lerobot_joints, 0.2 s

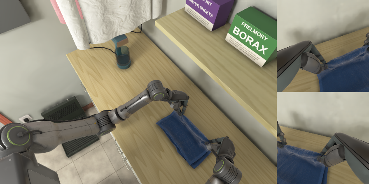R joints 46 1 74 26 -74 22, 804 -13 88, -6 52 -85, 99 10 -1, 0, tips 21 40 148, 20 59 149, 8 54 75, -12 51 67, -26 50 61. L joints 40 13 88 21 -85 26, 784 192 89, 2 -34 -94, -100 -9 1, 0, tips 18 -42 149, 20 -60 149, 7 -54 74, -12 -51 67, -26 -50 61. Torso joints 786. Camera 384 -138 1048, 23 49 -84, 87 -49 -5
{"right_j1.pos": 46.1, "right_j2.pos": 1.0, "right_j3.pos": 73.7, "right_j4.pos": 26.2, "right_j5.pos": -74.2, "right_j6.pos": 21.7, "right_grip.pos": 0, "right_thumb_x.pos": 21.0, "right_thumb_y.pos": 40.1, "right_thumb_z.pos": 148.3, "right_index_x.pos": 20.1, "right_index_y.pos": 59.1, "right_index_z.pos": 148.9, "right_middle_x.pos": 7.5, "right_middle_y.pos": 53.7, "right_middle_z.pos": 74.6, "right_ring_x.pos": -12.3, "right_ring_y.pos": 51.0, "right_ring_z.pos": 66.8, "right_little_x.pos": -26.1, "right_little_y.pos": 49.9, "right_little_z.pos": 60.5, "left_j1.pos": 39.8, "left_j2.pos": 13.0, "left_j3.pos": 88.0, "left_j4.pos": 21.3, "left_j5.pos": -84.9, "left_j6.pos": 26.3, "left_grip.pos": 0, "left_thumb_x.pos": 18.4, "left_thumb_y.pos": -41.7, "left_thumb_z.pos": 148.8, "left_index_x.pos": 19.9, "left_index_y.pos": -60.3, "left_index_z.pos": 149.2, "left_middle_x.pos": 7.4, "left_middle_y.pos": -53.7, "left_middle_z.pos": 74.4, "left_ring_x.pos": -11.9, "left_ring_y.pos": -50.8, "left_ring_z.pos": 66.8, "left_little_x.pos": -26.1, "left_little_y.pos": -49.9, "left_little_z.pos": 60.5, "t1.pos": 785.6}

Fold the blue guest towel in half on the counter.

{"right_j1.pos": 50.1, "right_j2.pos": 0.9, "right_j3.pos": 60.3, "right_j4.pos": 25.8, "right_j5.pos": -65.2, "right_j6.pos": 17.8, "right_grip.pos": 0, "right_thumb_x.pos": 22.1, "right_thumb_y.pos": 71.4, "right_thumb_z.pos": 135.5, "right_index_x.pos": 26.1, "right_index_y.pos": 30.0, "right_index_z.pos": 133.8, "right_middle_x.pos": 7.6, "right_middle_y.pos": 53.5, "right_middle_z.pos": 74.7, "right_ring_x.pos": -12.6, "right_ring_y.pos": 51.3, "right_ring_z.pos": 66.4, "right_little_x.pos": -25.6, "right_little_y.pos": 49.9, "right_little_z.pos": 60.6, "left_j1.pos": 42.3, "left_j2.pos": 11.8, "left_j3.pos": 77.1, "left_j4.pos": 18.3, "left_j5.pos": -77.5, "left_j6.pos": 22.3, "left_grip.pos": 0, "left_thumb_x.pos": 21.4, "left_thumb_y.pos": -74.7, "left_thumb_z.pos": 134.8, "left_index_x.pos": 25.8, "left_index_y.pos": -32.1, "left_index_z.pos": 135.2, "left_middle_x.pos": 7.4, "left_middle_y.pos": -53.1, "left_middle_z.pos": 74.3, "left_ring_x.pos": -12.0, "left_ring_y.pos": -51.1, "left_ring_z.pos": 66.5, "left_little_x.pos": -25.5, "left_little_y.pos": -49.5, "left_little_z.pos": 60.8, "t1.pos": 785.7}
